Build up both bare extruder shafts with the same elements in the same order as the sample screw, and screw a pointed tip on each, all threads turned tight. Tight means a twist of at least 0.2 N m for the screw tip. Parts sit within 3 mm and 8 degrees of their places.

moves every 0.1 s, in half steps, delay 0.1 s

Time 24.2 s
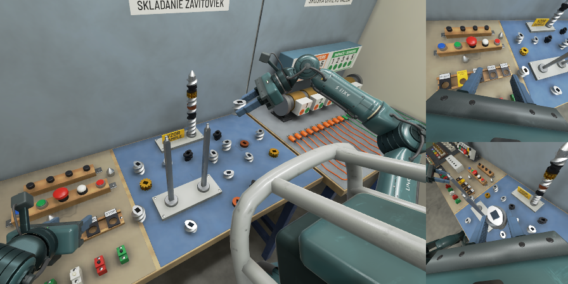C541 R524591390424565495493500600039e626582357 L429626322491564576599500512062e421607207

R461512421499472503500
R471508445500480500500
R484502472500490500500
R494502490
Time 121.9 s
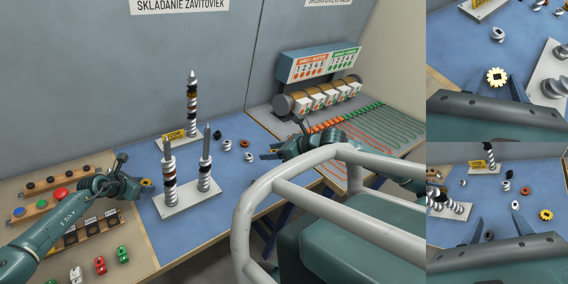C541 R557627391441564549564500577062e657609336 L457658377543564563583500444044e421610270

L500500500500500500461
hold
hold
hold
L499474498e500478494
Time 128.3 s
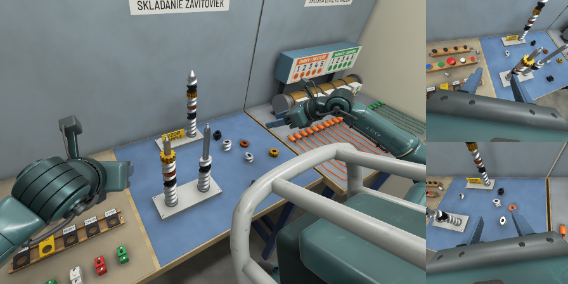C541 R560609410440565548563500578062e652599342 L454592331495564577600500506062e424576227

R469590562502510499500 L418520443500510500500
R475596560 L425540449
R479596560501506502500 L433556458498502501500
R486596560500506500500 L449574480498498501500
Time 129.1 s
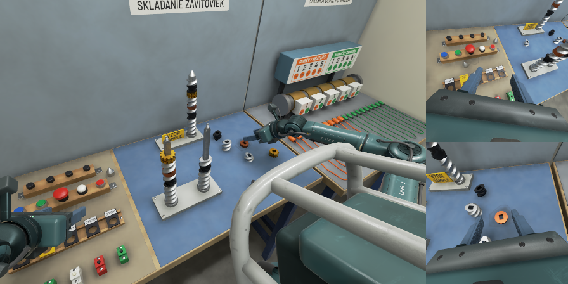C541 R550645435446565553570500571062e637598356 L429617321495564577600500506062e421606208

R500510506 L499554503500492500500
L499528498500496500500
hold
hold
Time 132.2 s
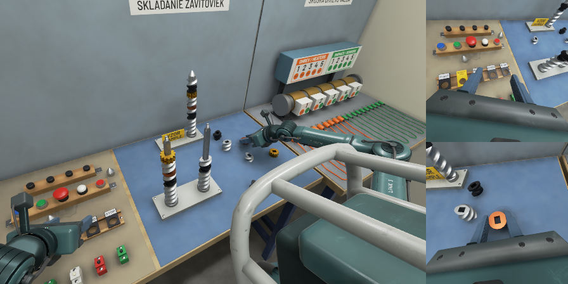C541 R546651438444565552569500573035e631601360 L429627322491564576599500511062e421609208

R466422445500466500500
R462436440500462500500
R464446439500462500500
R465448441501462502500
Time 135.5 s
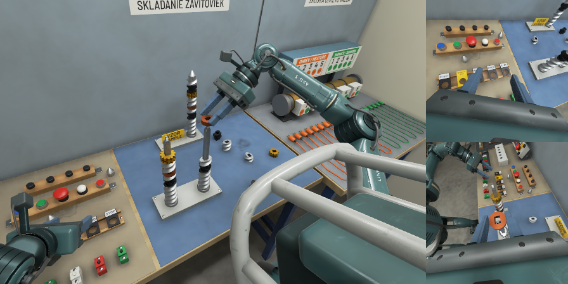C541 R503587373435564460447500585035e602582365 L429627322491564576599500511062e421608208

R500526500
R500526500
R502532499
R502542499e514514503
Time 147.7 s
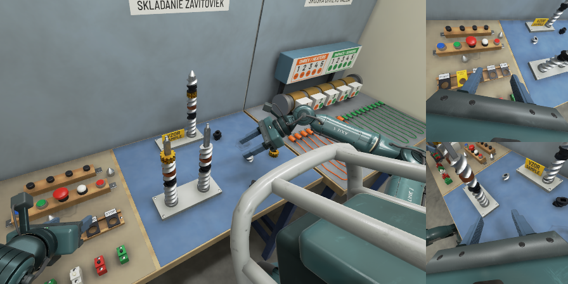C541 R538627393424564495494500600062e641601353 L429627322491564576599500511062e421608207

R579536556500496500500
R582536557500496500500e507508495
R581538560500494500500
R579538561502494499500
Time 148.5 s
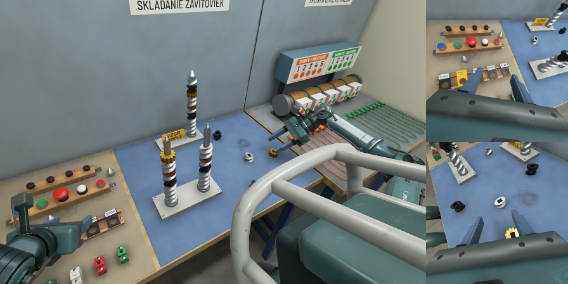C541 R572643418424564489486500599062e641607354 L429627322491564576599500511062e421609208

R542522533499498498500
R522510517
R507504506502500499500
hold
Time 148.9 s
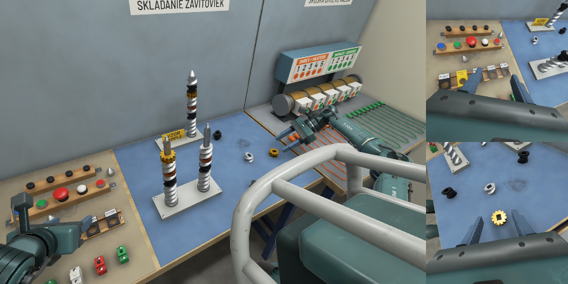C541 R581648425424564488484500599062e636609358 L429627322491564576599500511062e421609208

hold
R488512498
R479526496
R476538495
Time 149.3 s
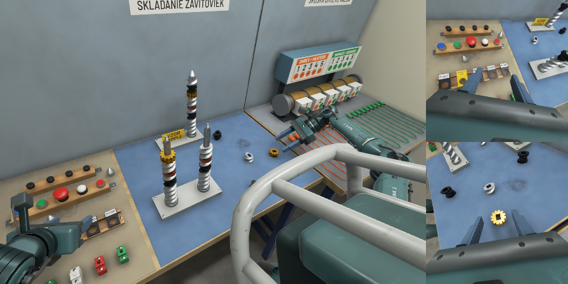C541 R580649425424564488484499599062e636610358 L429627322491564576599500511062e421609208

R481542495e493506505
R488536496
R496526500500500500500
R500516500
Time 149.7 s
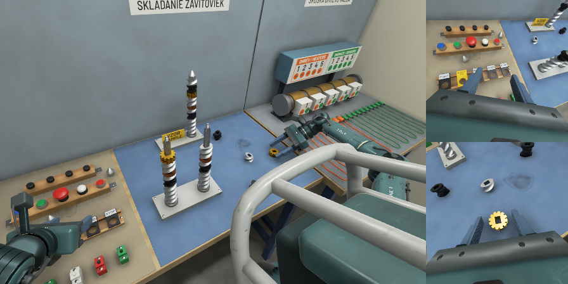C541 R576656424424564488484500599062e635611358 L429627322491564576599500511062e421608208

hold
hold
R500498500500500500460
R500500500500500500460
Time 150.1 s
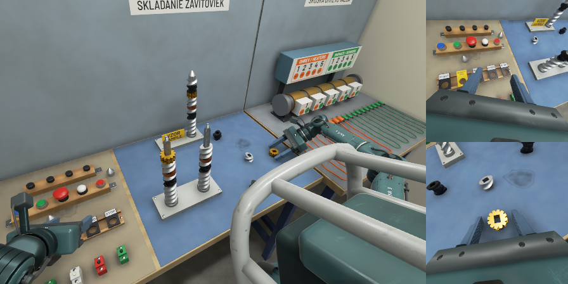C541 R576659424424564488484500599062e635611359 L429627322491564576599500511062e421609208

R500500500500500500460
R500500500500500500460
R500500500500500500462
hold
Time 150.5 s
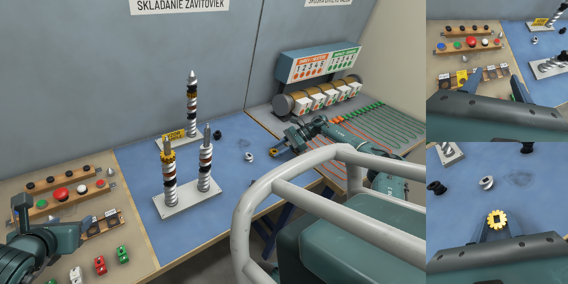C541 R576658424424564488484500599038e635611359 L429627322491564576599500511062e421609208

hold
hold
R497478499
R491452495500498500500
R476430484500496500500
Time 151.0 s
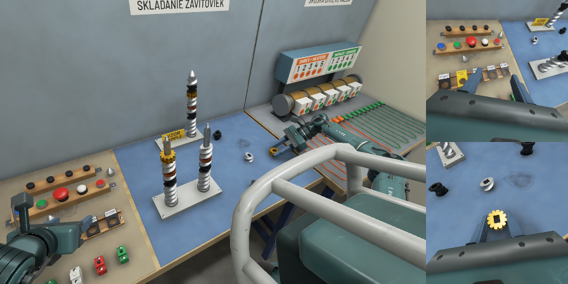C541 R576656424424564488484500599038e635611358 L429627322491564576599500511062e421609208

R459422469500492500500
R444424458500490500500
R433432452498488501500
R427436448498488501500e496476500
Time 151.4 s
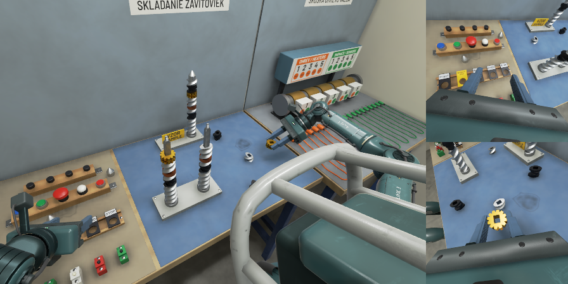C541 R564638416426564483477500597038e637605357 L429627322491564576599500511062e421609208

R427438448500488500500e492472501
R429438449500488500500
R429436449498486501500
R432432450499486503500
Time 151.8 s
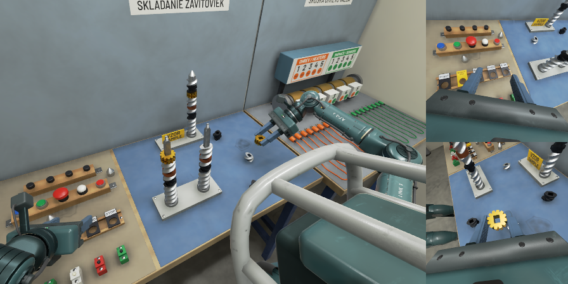C541 R551627406427565477470500595038e635601358 L429627322491564576599500511062e421608208

R433432452501488502500
R433432452500488500500
R432434450500486500500e460462512
R430434451500486500500
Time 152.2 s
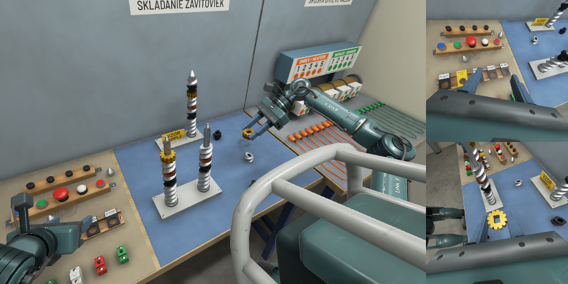C541 R535611394430564469459500591038e627593361 L429627322491564576599500511062e421608208

R430434451500488500500
R433436452500488500500
R435440453501488502500
R448452463499490503500
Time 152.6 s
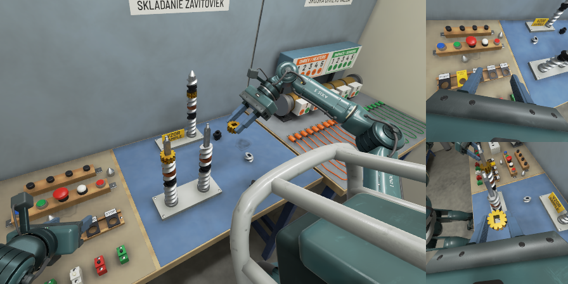C541 R522599385433565463452500588038e618588363 L429627322491564576599500511062e421608208

R463464474498494501500
R481482486500496500500
R494494496
hold
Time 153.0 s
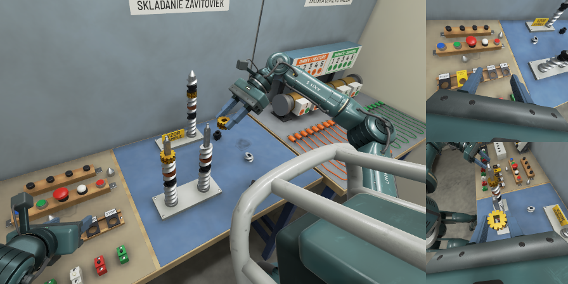C541 R515593380435565460448500585038e611584364 L429627322491564576599500511062e421608208

hold
R489478494e490482496
R475458486500502500500
R462452477
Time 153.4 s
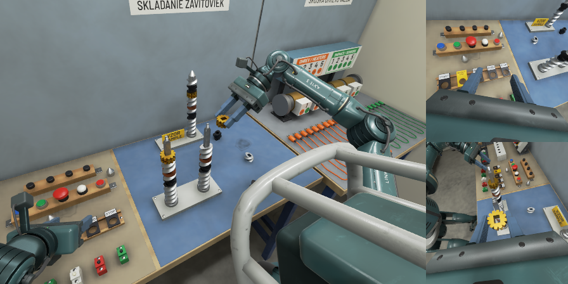C541 R514590379435564460448500585038e610583363 L429626322491564576599500511062e421608207

R457464474
R460484475
R466502480
R480518489
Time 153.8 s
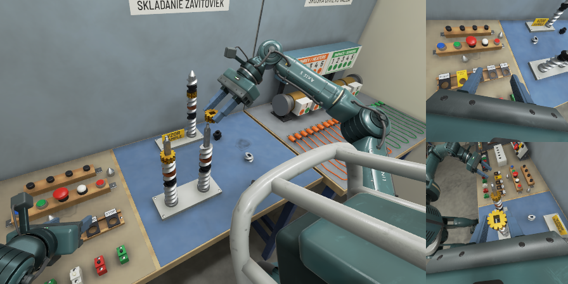C541 R505584374435565461448500586038e603578363 L429627322491564576599500511062e421608207

R494526496
R502530499
R502530499
R500532500
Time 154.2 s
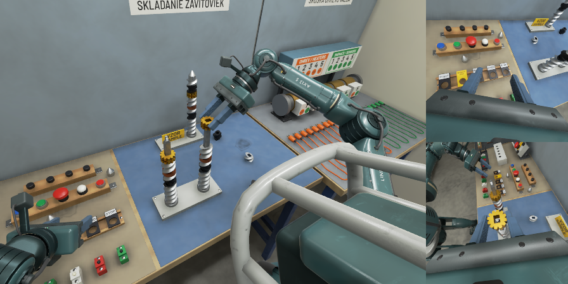C541 R503590373434564461449500586038e603580364 L429627322491564576599500511062e421608207

R500538500
R500556500e514516503
R500568500
R500558500
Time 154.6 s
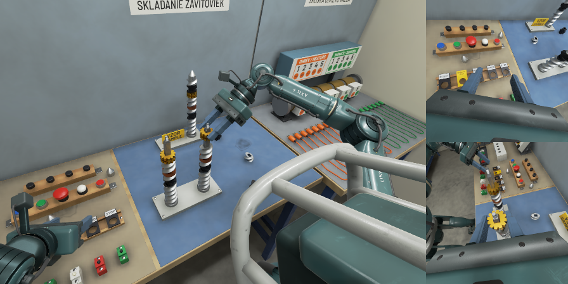C541 R503600373434564461449500586038e606583365 L429627322491564576599500511062e421608207

R502540499
R502518499
hold
hold
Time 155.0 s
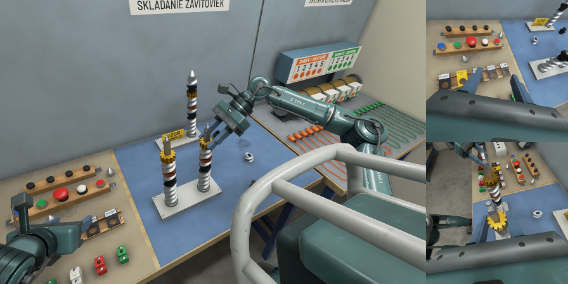C541 R503606373434564461449499586038e608587365 L429626322491564576599500511062e421609208

R500504500499500498524
hold
hold
R500500500
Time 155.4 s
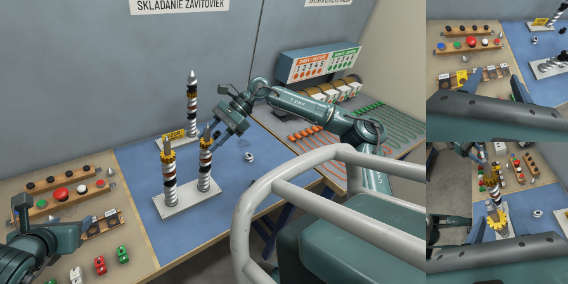C541 R503607373434564461449500586055e608587365 L429627322491564576599500511062e421609208

hold
hold
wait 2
R520496511
R543496521
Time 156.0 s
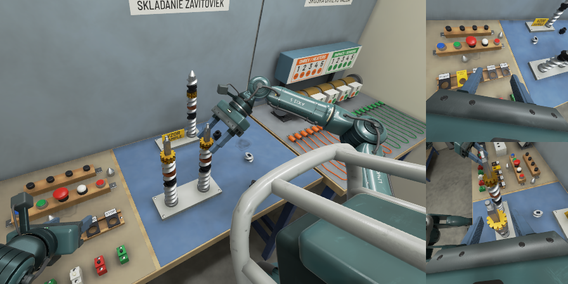C541 R504607373435565461449500586062e608587366 L429627322491564576599500511062e421609208

R565508527
R576528521500498500500
R575554510500496500500
R572574501500494500500e559536486
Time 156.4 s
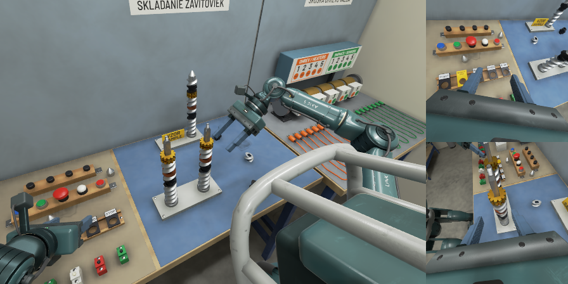C541 R518611378435564460448500586062e617590364 L429627322491564576599500511062e421609208

R571580499500494500500e558536483
R574578502500494500500e558536478
R577576503500494500500
R580576504500494500500
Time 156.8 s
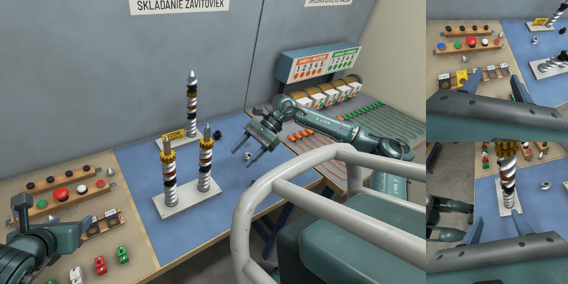C541 R533627378436564458445500583062e630598360 L429626322491564576599500511062e421608207

R577576503500494500500
R572576503499494498500
R556562501
R539542501500496500500
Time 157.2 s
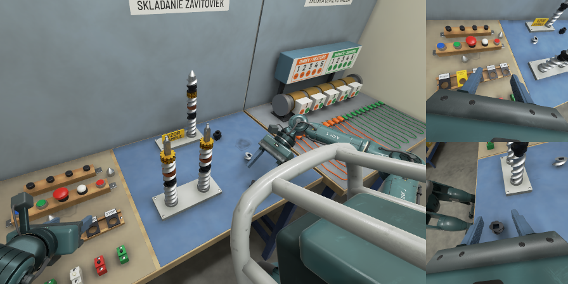C541 R549644379438564455441500581062e640606355 L429627322491564576599500511062e421608207

R522522500
hold
hold
hold
hold
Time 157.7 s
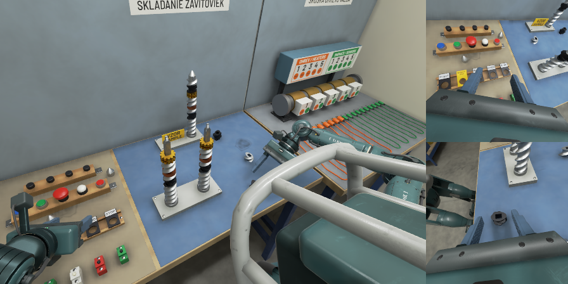C541 R553648379438564454440500580062e642608353 L429627322491564576599500511062e421608207

R491512495
R485524491
R484536487
R485540489
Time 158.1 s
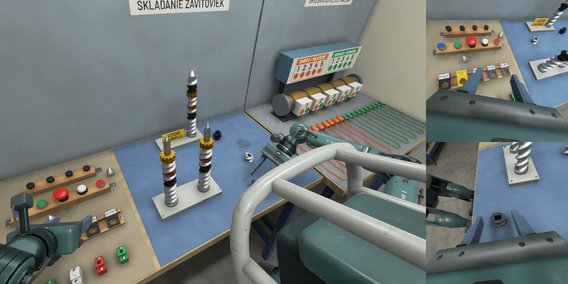C541 R551651378439564454440500580062e642608353 L429627322491564576599500511062e421608207

R491536493
R497526497
R500514500e496496502
hold
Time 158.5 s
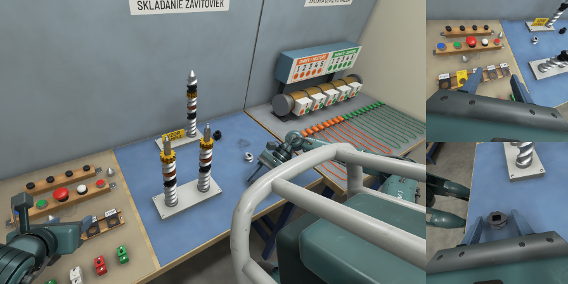C541 R549658377439564454440500580062e641610354 L429627322491564576599500511062e421608208

hold
R500500500500500500460
R500500500500500500460
R500500500500500500460
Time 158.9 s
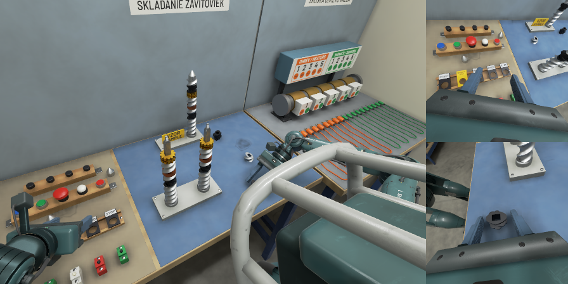C541 R549658377439564454440500580049e641609354 L429627322491564576599500511062e421608207

R500500500500500500460
R500500500500500500460
hold
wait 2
R497478499500502500500
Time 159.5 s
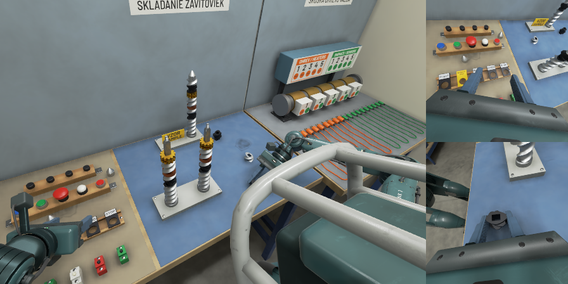C541 R549658377439564454440500580039e641609354 L429627322491564576599500511062e421608207

R492452497500506500500
R476430488500516500500
R460424482500524500500
R449430476500532500500
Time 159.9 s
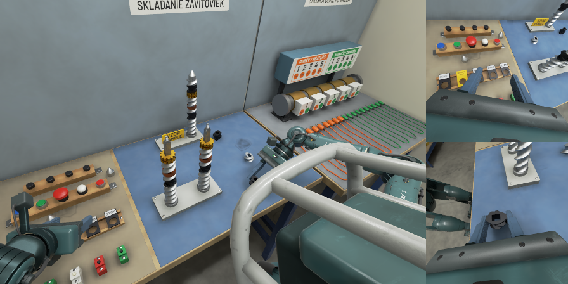C541 R547649376436564458445500583039e642608353 L429627322491564576599500511062e421608207

R446442475498536501500
R446450473498538501500
R446456473498536501500e497476499
R446456475500536500500
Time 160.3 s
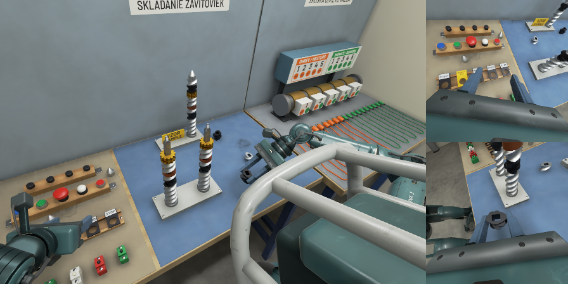C541 R536637370428564475467500595039e644605351 L429627322491564576599500511062e421608207

R447456476500536500500
R449456476500538500500
R449454476498538501500
R449452476498538501500
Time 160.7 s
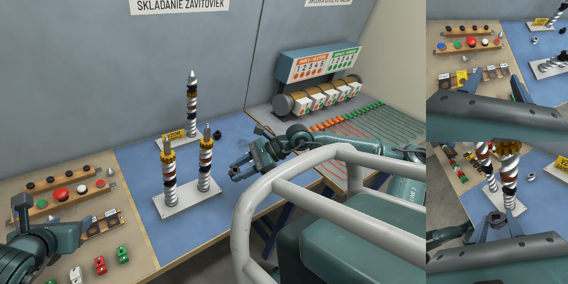C541 R525627365424564496494499600039e641597353 L429627322491564576599500511062e421608208

R450452477498538501500e450428510
R450452479500538500500
R453452480499538498500
R453454480497538499500
